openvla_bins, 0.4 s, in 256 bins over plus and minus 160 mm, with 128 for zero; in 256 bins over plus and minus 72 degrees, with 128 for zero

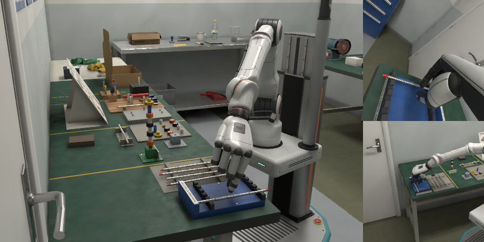R 147 185 1085, -23 95 20, -5 19 -98, 2, tips 22 49 176, 22 84 178, 8 61 105, -14 57 94, -30 55 85. Base. Camera 600, 0 -94 -33

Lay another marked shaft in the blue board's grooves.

122 126 136 137 148 135 4 128 128 128 128 128 128 128 128 128 128 128 128 128 128 128 128 128 128
